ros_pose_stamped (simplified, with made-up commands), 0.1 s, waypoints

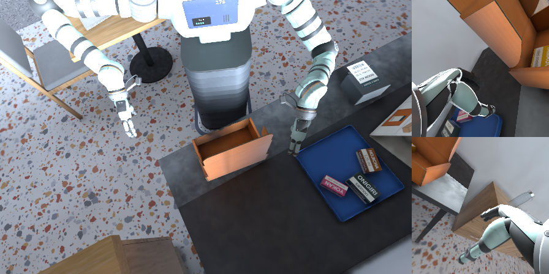R 426 -333 913, 9 0 -100, 99 8 9, 81, tips 13 -10 103, 18 89 104, 4 90 105. L 554 247 887, 21 -6 -98, -95 25 -22, 49, tips 13 -8 104, 18 -70 105, 4 -70 105. Base. Camera 827 27 1682, -38 -10 -92, 3 99 -12
right_pose: {position: {x: 0.4263, y: -0.3327, z: 0.9135}, orientation: {x: 0.677, y: 0.735, z: 0.031, w: 0.032}}
right_gripper: {position: 0.0806}
right_thumb: {thumb_x: 0.0132, thumb_y: -0.0104, thumb_z: 0.1032}
right_index: {index_x: 0.0177, index_y: 0.0895, index_z: 0.1041}
right_middle: {middle_x: 0.0037, middle_y: 0.0899, middle_z: 0.1049}
left_pose: {position: {x: 0.5538, y: 0.2469, z: 0.8873}, orientation: {x: -0.608, y: 0.786, z: -0.087, w: 0.065}}
left_gripper: {position: 0.0489}
left_thumb: {thumb_x: 0.0127, thumb_y: -0.0083, thumb_z: 0.1045}
left_index: {index_x: 0.0182, index_y: -0.0697, index_z: 0.1051}
left_middle: {middle_x: 0.0035, middle_y: -0.0699, middle_z: 0.1049}
base: {forward: 0.0000, left: 0.0000, turn_left: 0.000}

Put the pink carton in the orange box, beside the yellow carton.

right_pose: {position: {x: 0.4272, y: -0.3318, z: 0.9133}, orientation: {x: 0.681, y: 0.731, z: 0.031, w: 0.032}}
right_thumb: {thumb_x: 0.0132, thumb_y: -0.0106, thumb_z: 0.1031}
right_middle: {middle_x: 0.0037, middle_y: 0.0896, middle_z: 0.1047}
left_pose: {position: {x: 0.5546, y: 0.2477, z: 0.8864}, orientation: {x: -0.609, y: 0.786, z: -0.087, w: 0.065}}
left_gripper: {position: 0.0496}
left_thumb: {thumb_x: 0.0126, thumb_y: -0.0086, thumb_z: 0.1045}
left_index: {index_x: 0.0181, index_y: -0.0690, index_z: 0.1051}
left_middle: {middle_x: 0.0036, middle_y: -0.0693, middle_z: 0.1048}
base: {forward: 0.0188, left: 0.0904, turn_left: -0.192}
